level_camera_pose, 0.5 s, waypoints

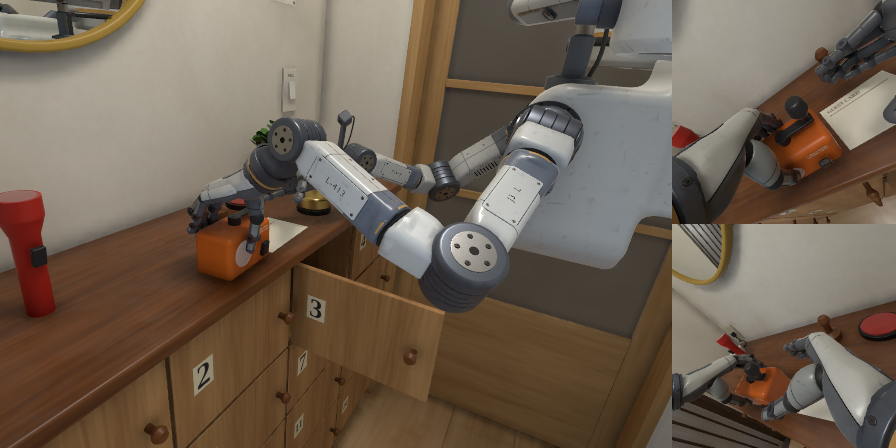R -101 241 734, -34 30 -89, -93 1 36, 96, tips 15 -8 124, 21 102 125, 4 102 125, -12 103 122, -27 99 104. L -150 282 617, -10 99 9, 90 13 -42, 66, tips 14 -10 125, 21 -93 126, 4 -90 126, -12 -90 122, -27 -93 108. Camera 1245, 3 37 93, 100 -8 0
R475560434466530411407501536096t500500500i500500500m500500500r500500500l500500500 L463571404490599509590513458066t500500500i500500500m500500500r500500500l500500500

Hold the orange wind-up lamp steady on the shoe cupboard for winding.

L463571404490599509590512458096t501524498i500488498m500484500r500487500l500490495
